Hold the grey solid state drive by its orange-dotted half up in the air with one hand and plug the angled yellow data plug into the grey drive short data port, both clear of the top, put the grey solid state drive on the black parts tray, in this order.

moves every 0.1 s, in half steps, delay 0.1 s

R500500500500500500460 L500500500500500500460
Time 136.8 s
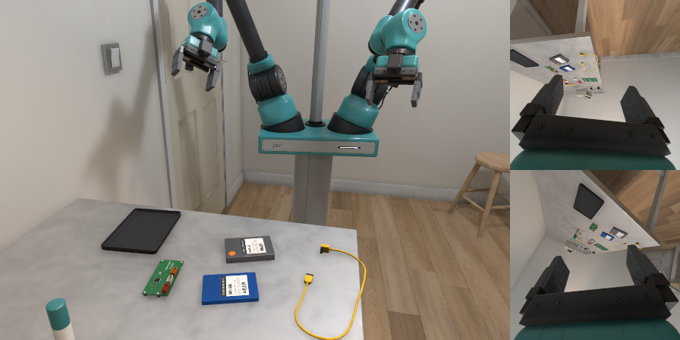C523 R457538500488574433578548539094 L582546470476582447586493450094

R503506489501502496460 L495504495502496501460
R509518471502508491460 L488512487505492503460
R514530451503520481460 L482520478506484509460
R518538437502534468460 L481524476509474512460
R522542428502546460460 L481524474514466515467
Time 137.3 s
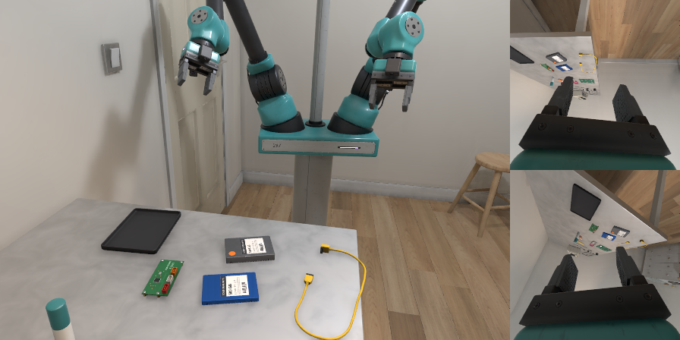C523 R459543492490576436587538531059 L579549466477583448591499458061

R522542426501552456460 L479524475515460517500
R522542428501556456461 L479526475515456519500
R522542426501558456500 L478526473513456519500
R522542426499560457500 L478524473513456517500
R523542423499560459500 L476526473513454519500
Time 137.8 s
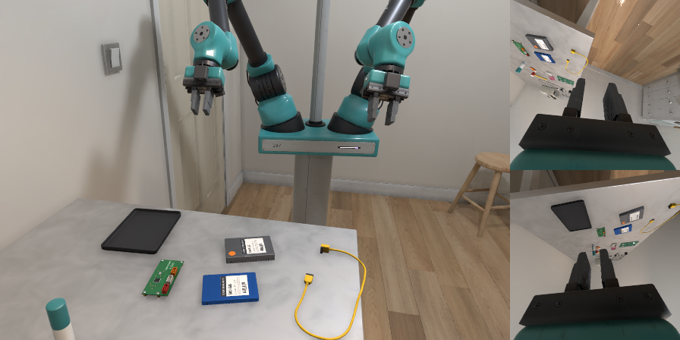C523 R465555472490580441598498482014 L573556459482586452598518497032

R521540424499560459500 L476526473513454519500
R525540423497562459500 L478526473513454517500
R521542424498562461500 L478524473513452517500
R522540426498562461500 L478524473511454518500
R522540426496562462500 L478526473510454516500
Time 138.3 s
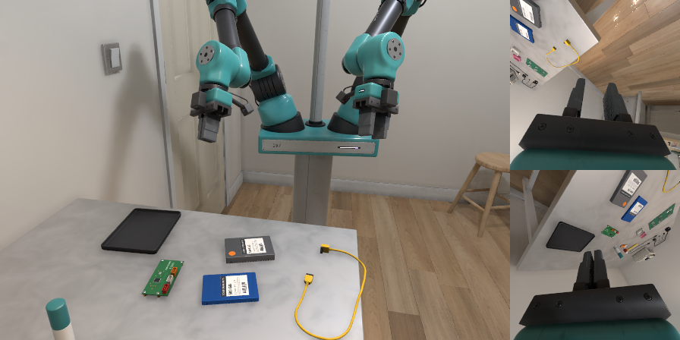C523 R471566451490583446564464432003 L567563452487589457585532542032

R522540428496562462500 L479526475510452516500
R522540428496562462500 L478524473509452518500
R521536430494562462500 L478524473509454516500
R519538431494564460500 L476526473509452516500
R517538433494564460500 L477526475509452516500
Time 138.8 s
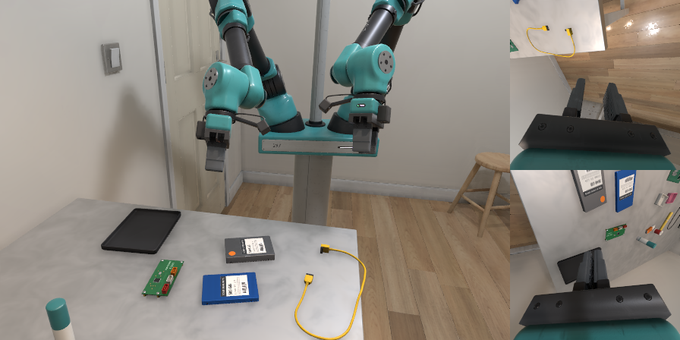C523 R477577432490585448500448414003 L561570444492592461552538577032

R518536437494562462500 L479524475509452516500
R517534440492562463500 L476524473509452516500
R517534441492562461500 L476526473507452517500
R514532444494560460500 L479526475507452517500
R515532446493560458500 L479524475507452517500
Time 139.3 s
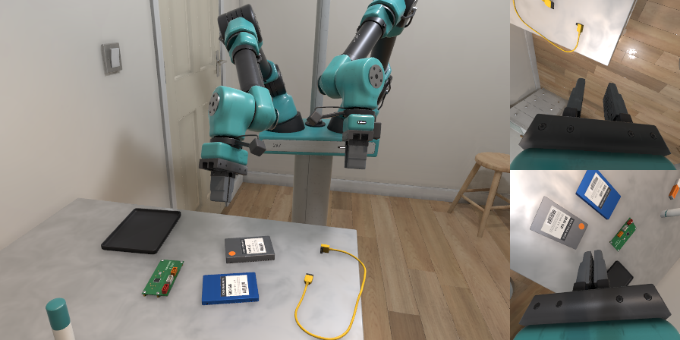C523 R482587415492585449435456438003 L555577437494593465506536593032

R514532451491560459500 L478522473507452517500
R512530453491562459500 L479524475506454515500
R511528456493558458500 L482522478506458513500
R509530458492552463500 L482520478503464512500
R509534458491544467500 L482520478503470512500
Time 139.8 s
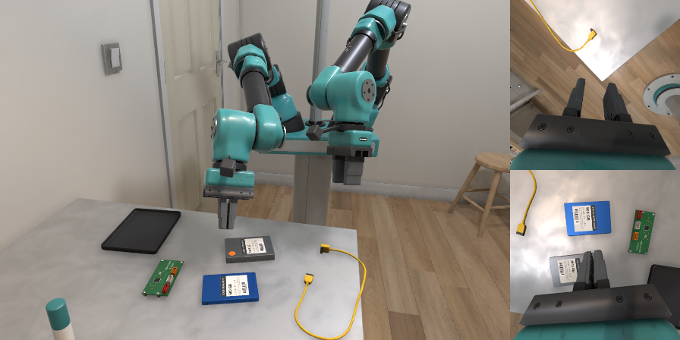C523 R485595402496584446402487487003 L549583431495595468462528588032

R507532463490530478500 L483518482501478510500
R504530468491516490500 L485516483500484506500
R500522477 L491510488499490504500
R499510490498502501500
R499500498 L499498498500500500500
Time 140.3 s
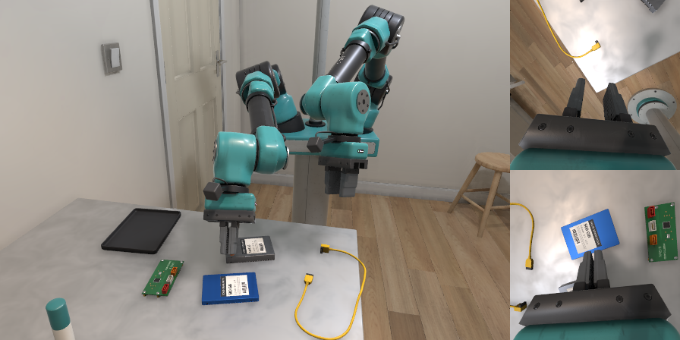C523 R486602394496581442400501508003 L546587426494594468446524581032

hold
hold
hold
R499516502
R496532507501502502500
R492534515502508501500
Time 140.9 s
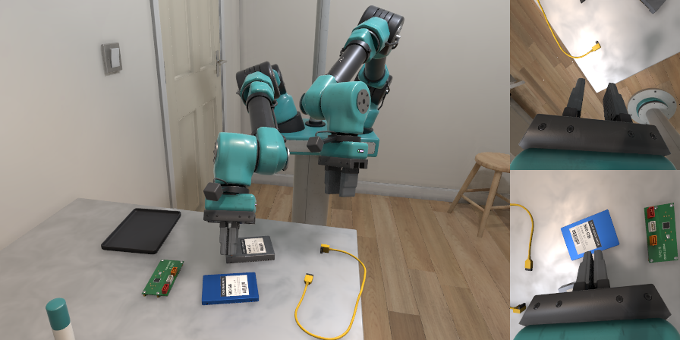C523 R486604394496581442400500508003 L545587426494594468446524581032

R492526525504514501500
R491514536506520498500
R491506542506524498500
R490502546508528498500
R490502546508528498500
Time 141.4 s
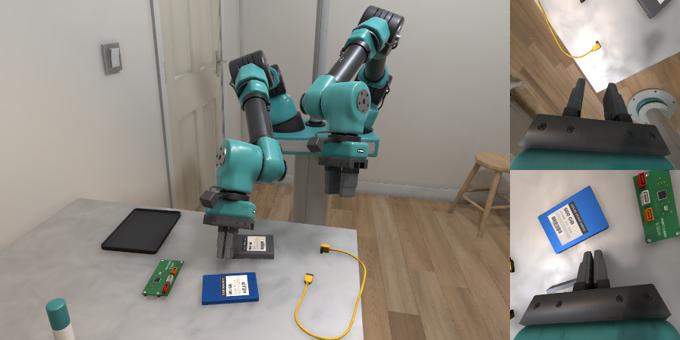C523 R484609401487583446403499522003 L545587426494594468446524581032

R490500546508528498500
R489496542508528498500
R493482527507528496500
R496466509505528497500
R498460501506524498500
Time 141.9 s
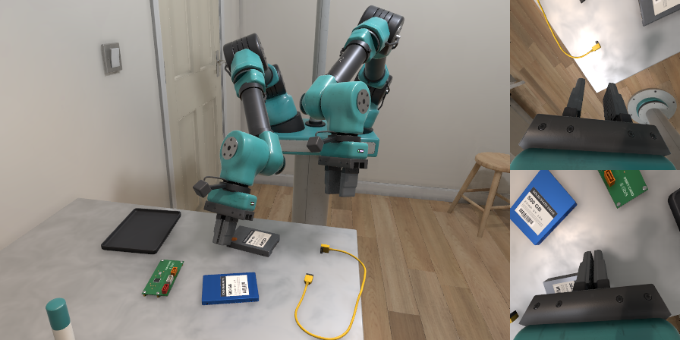C523 R481608412476587457412499547003 L545587426494594468446524581032

R499464498506522498500
R499480498
R499494498500504500500
hold
R500500500
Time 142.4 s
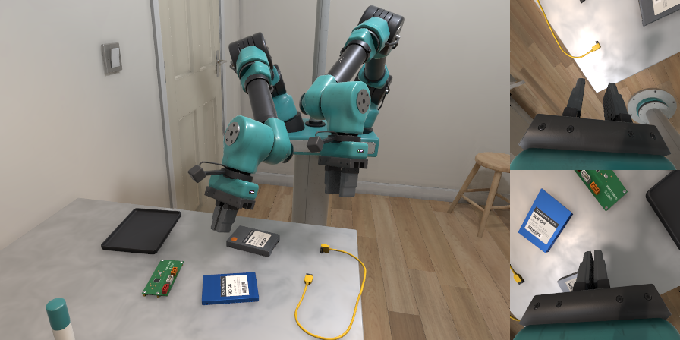C523 R481601412472589463420499560003 L545587426494594468446524581032

R501500502502498499540 L500502500
R503500505506486500540 L497508497501496502500
R505502509515472502540 L494514493501490504500
R506502513521460503540 L494516491503484503500
R506504515523448502540 L493518489503480505500
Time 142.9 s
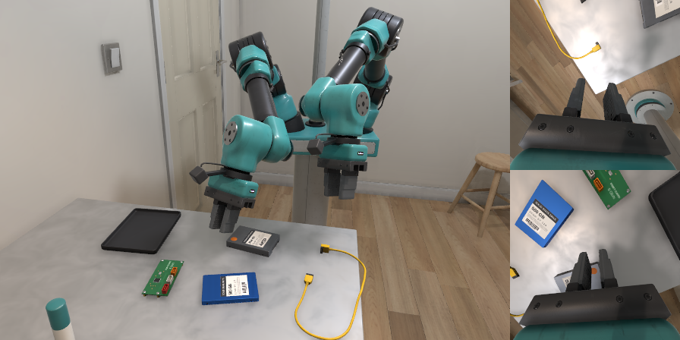C523 R481601413475590465414496551021 L545588426494594468443523579032

R507502517523440500540 L491520490502478508500
R509500516522436496540 L491520488503474510500
R510500516519436495540 L488524487505472509500
R509502516514434492500 L488526485505468511500
R509502516510434489500 L488528485503468512500
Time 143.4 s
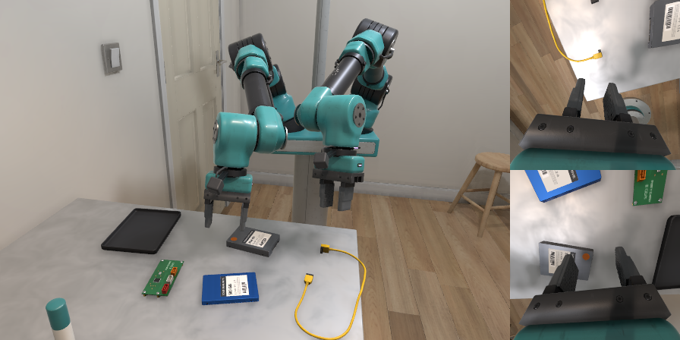C523 R483602417492597475400491497066 L542594423494595470425516565032

R508500514505434488500 L488526487503470512500
R508500514500434485500 L491524488503470510500
R507502512496436485500 L491522490504474507500
R509502510491436484500 L491520490504476507500
R509502510488438485500 L494518491502478508500
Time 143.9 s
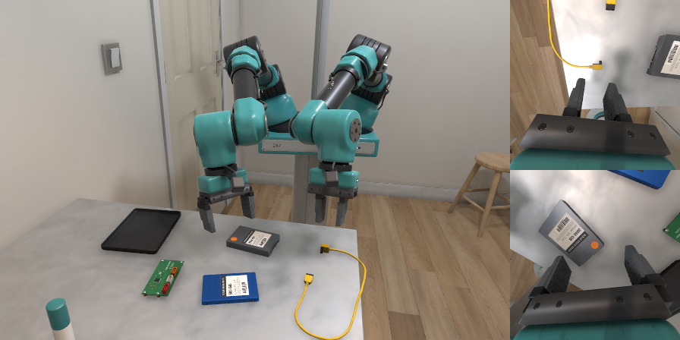C523 R486602421517597481421502439088 L539601419493596471409506541032

R506502509486446485500 L497518495502482508500
R506502507486454487500 L497518495502486506500
R505506505489466489500 L498518494
R505508503492476492500 L499516496500498500500
hold
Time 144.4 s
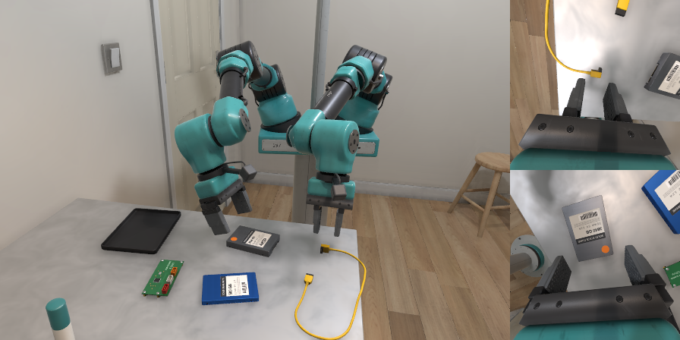C523 R488603423538591482457500410088 L538606417492596472404500528032

R502502499 L500502500
R500500500500500500500
hold
R500502500 L500502500
R506512498 L500508500502500501500
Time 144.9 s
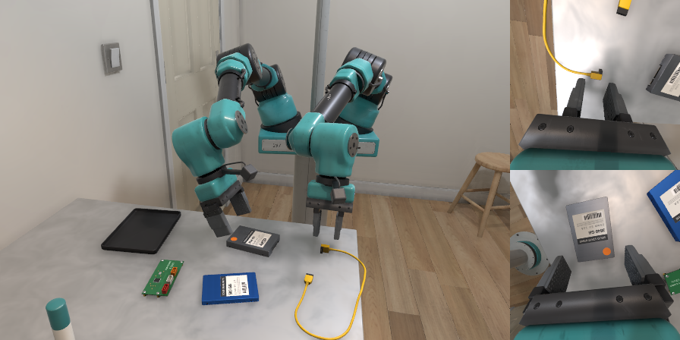C523 R488603423540590483461499408088 L538607417492596472404500527032

R512522497 L500516500
R514526496 L499520498502500501500
R514526496499500498500 L499518496
R509520495 L501514496
R507514496 L499510498
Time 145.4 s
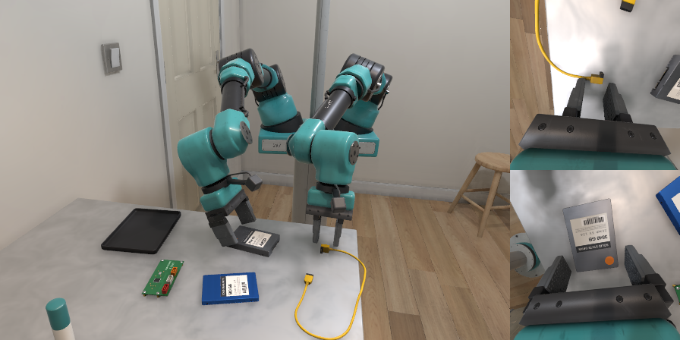C523 R491609423541590483461500408088 L538611417491596474404499528032

R504508499
hold
L499500498
hold
hold
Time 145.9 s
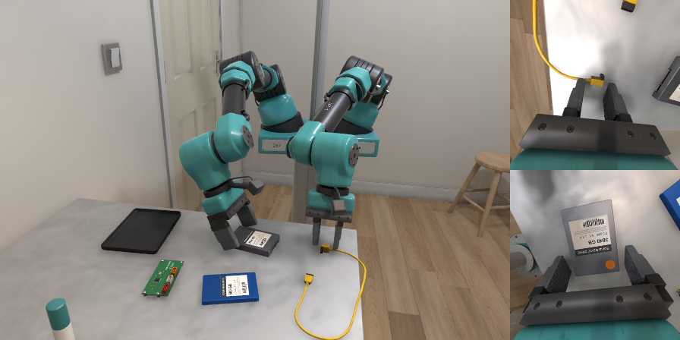C523 R492611422541590482461500408088 L538612416491596474404499528032

R500500500500500500460 L500500500500500500468
R500500500500500500460
R500500500500500500460
R500500500500500500460
R500500500500500500460 L500500500
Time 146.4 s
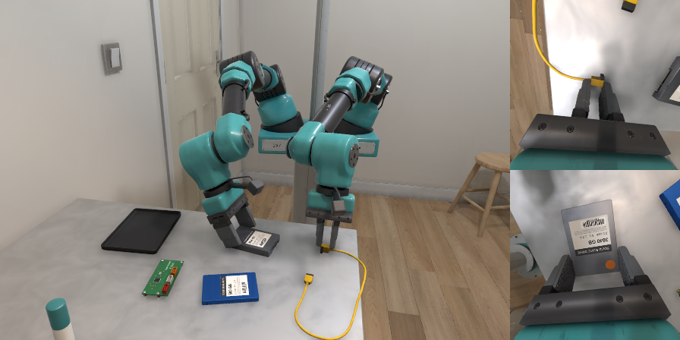C523 R492611422541590482461500408070 L538612416491596474404499528017

R500500500500500500490
R500498500500500500490 L500498500
R500492500500500500490 L500484500
R500482500 L498466501498504501500
R500474500498500501500 L498454501497514503500
R501470502 L498450501495528503500
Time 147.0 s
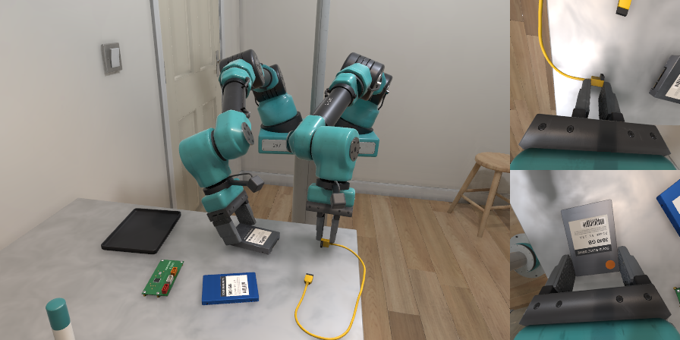C523 R492608422541590482461499408069 L538607416490596473405499530017

R501466504501502496500 L499454498493542504500
R502462508504506493500 L498462499491554505500
R505464509510512489500 L497470497486562504500
R507468512514516484500 L495470497483564505500
R506474515518520481500 L493476496480566503500
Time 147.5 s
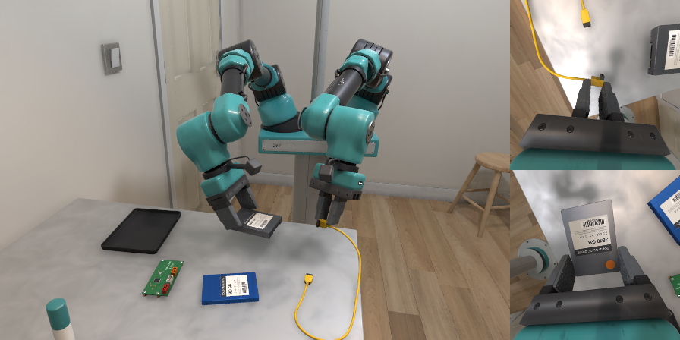C523 R493599424545588483456506411069 L537596416474593472428501570017

R507476517520520482500 L491476496478566504500
R510480520522518482500 L489478497474566503500
R512484522523518479500 L489480497470562504500
R512486522523518479500 L485484498466562503500
R511488520522516482500 L485486498466560503500
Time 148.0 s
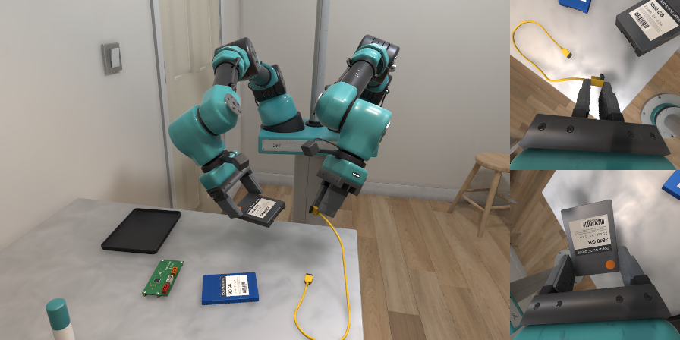C523 R495594429558581491444531424069 L534591415455585472479520596017

R510490520523514484500 L483486498461558502500
R509492518521512486500 L481488499459556501500
R509494516519510487500 L480488501457554501500
R506494515517508487500 L480490503457552501500
R506492513515508488500 L481490505458546499500
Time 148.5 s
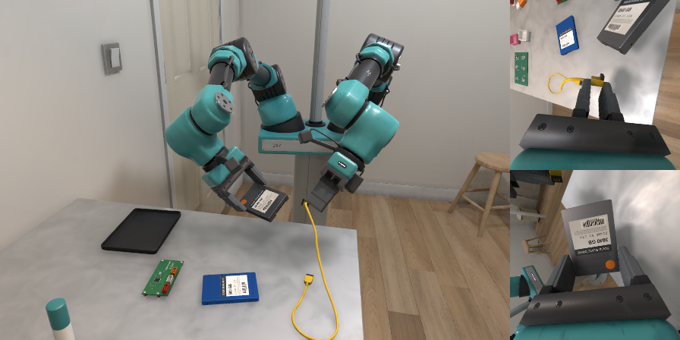C523 R498592434568573498441553439069 L529587415439573471527555579017

R507490511514508490500 L483492505462540498500
R507490511514506492500 L485494506468534498500
R507490511511504493500 L486496508473528499500
R505488511507502494500 L483498513481520499500
R503486510503500497500 L483498515489514499500
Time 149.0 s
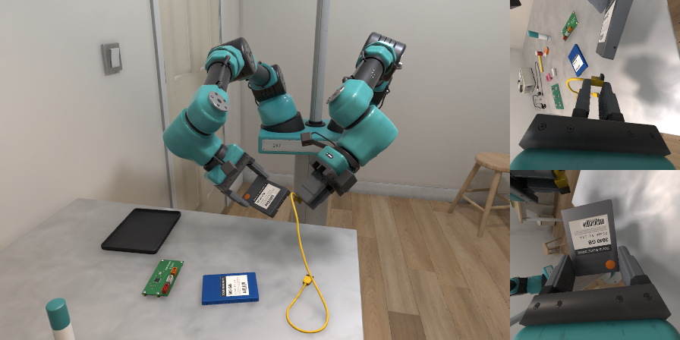C523 R500590437573568503443564449069 L524586417430565471549574547017

R502492506 L488498509494508500500
hold
hold
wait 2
L497502505501500502500
L492502508501500504500
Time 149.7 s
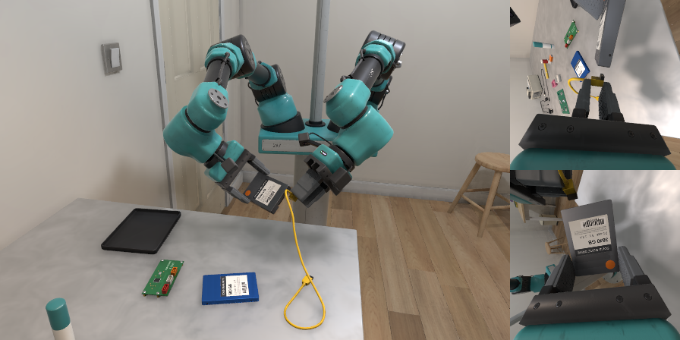C523 R500588438574567504443565450069 L522585418429564472551575541017

L490500509
L492500508
hold
hold
hold
L500500500501500502500
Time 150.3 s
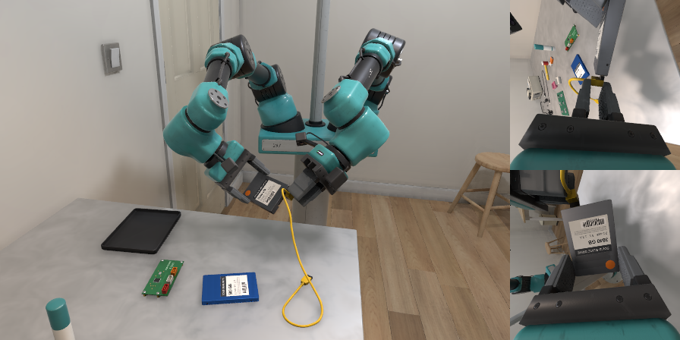C523 R500588438574567504443565450069 L521586420428563472550576542017

L498500501499500502500
L497498503497500503500
L493498506
L493500506501500502500
L490504509503500503500
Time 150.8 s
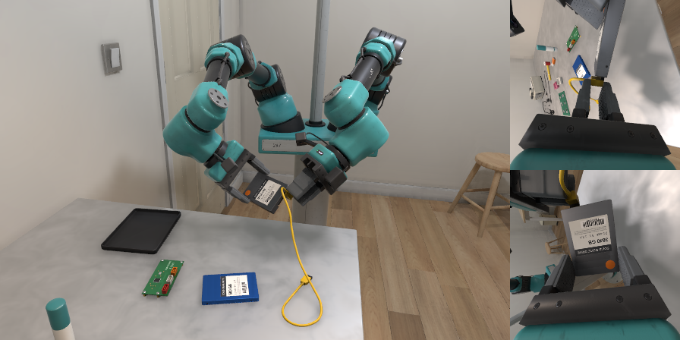C523 R500588438574567504443565450069 L520585421427561471549577541017

L486504510505498505500
L484506510505500505500
L482506511505504505500
L481508513505506505500
L479508514505506505500
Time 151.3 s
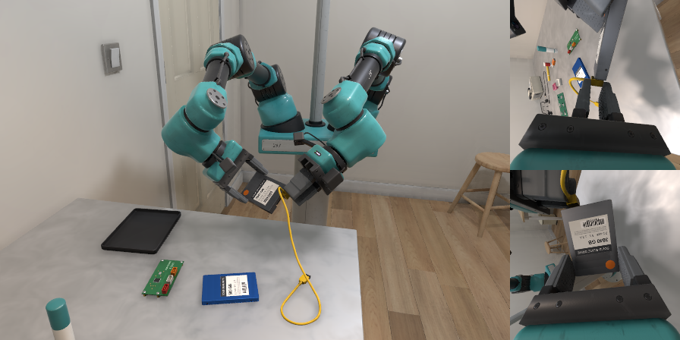C523 R499588439573568504443565450069 L519586422425560472546578543017

L480506511505506505500
L484506509505506505500
L484506509
R513498494 L486506508502504501500
L491502506
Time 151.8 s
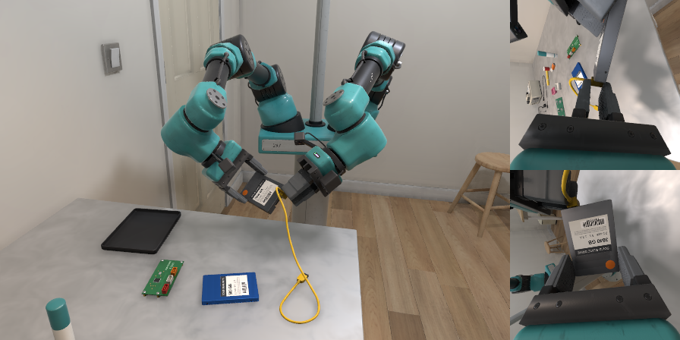C523 R498588439573568505442565450069 L517587423423559476545578544017

L499500502500502500500
L502498499499502498500
L506498498499502498500
L505498497
L503500497
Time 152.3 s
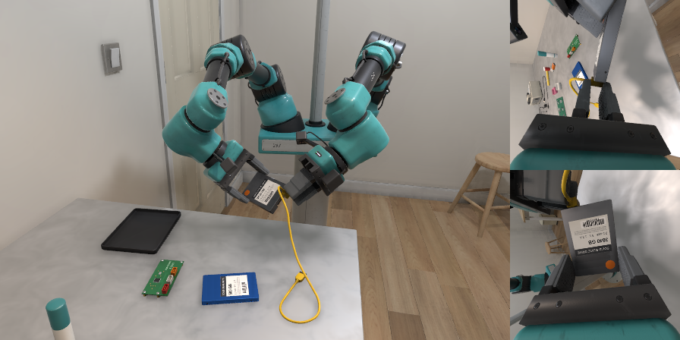C523 R500588438574567504443565450069 L519586422423559477547578542017

hold
L502500499
hold
hold
L500500500498500499515
hold
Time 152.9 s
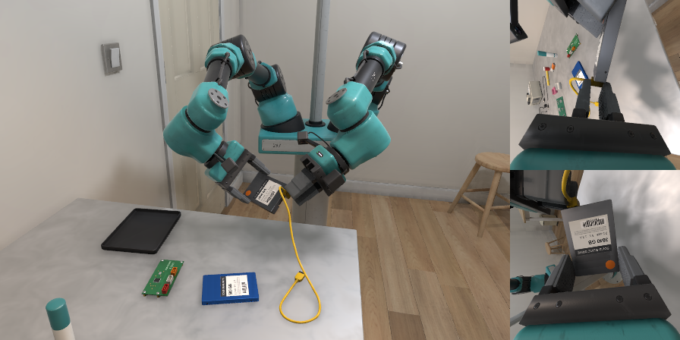C523 R500588438574567503443565450069 L519586422423559477547578542017

L500500500
hold
L502498499
L514488505502500499500
L527478509504500499500
L543464513504498499500
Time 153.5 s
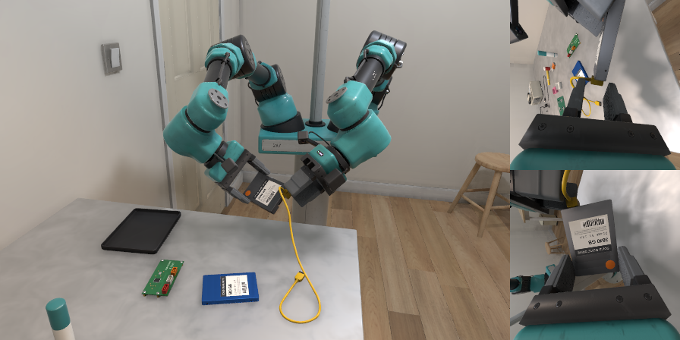C523 R500588438574567504443565450069 L520585422423560477548577542032

R496500499500502500500 L550458518504498499500
R475502500500506506500 L558448522504498499500
R450506499499512513500 L560446523504498499500
R429506498497520521500 L558446522502498499500
R415506498495528528500 L553454519502498499500
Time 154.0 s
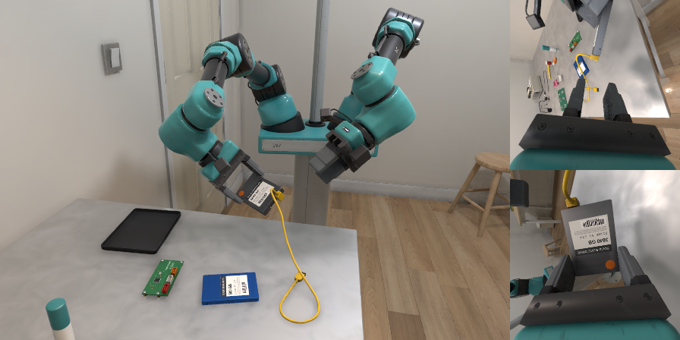C523 R495589438571571500438562452069 L534573427424561477547576545032

R400500498490530534500 L543460515500498500500
R394500497487530537500 L530470513500498500500
R389500496485528537500 L517484508
R385502496483528538500 L507494502
R387512495481526536500
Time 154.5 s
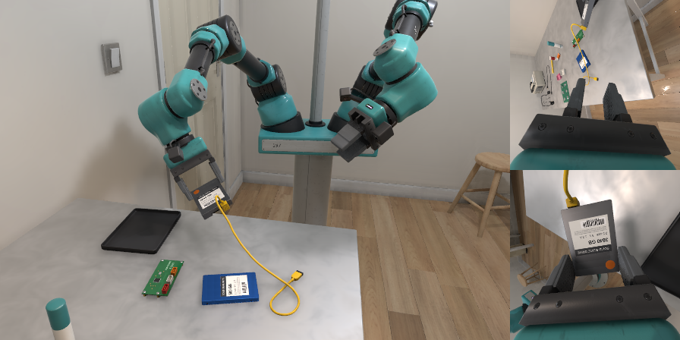C523 R468590437544587478412536469069 L544563431425561476546576547032

R391518496478524535500
R403528495479518530500
R416536496481514528500
R439546498489510520500
R462548498494506510500
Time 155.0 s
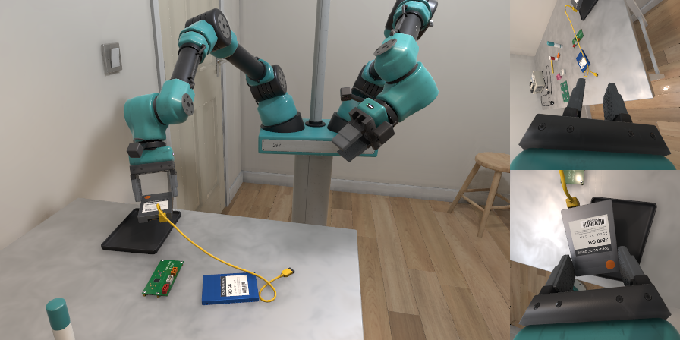C523 R441596436511589457401504484069 L544563431425561476546575547032

R479546497499504502500
R489534499
R496518499
hold
hold
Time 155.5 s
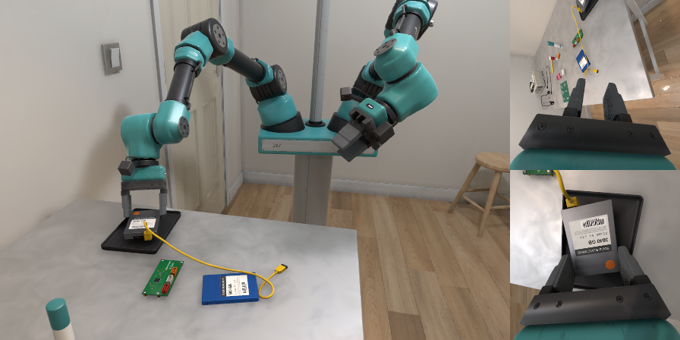C523 R435606436505589454401499487069 L544563431425561476546575547032

hold
hold
hold
hold
R501506504502502499500
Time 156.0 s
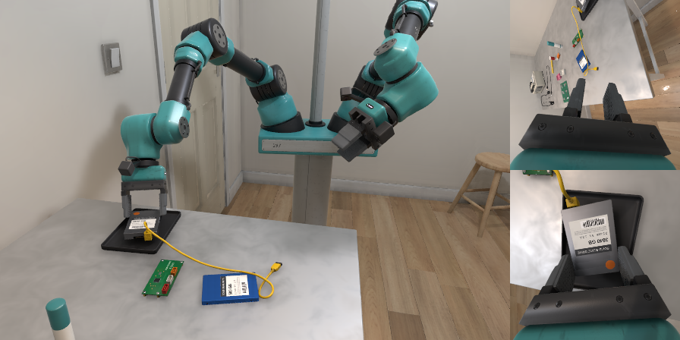C523 R435606436505589455401499487069 L544563431425561476546575547032

R502512506
R501514504
R499512502
R498510501
R500508500
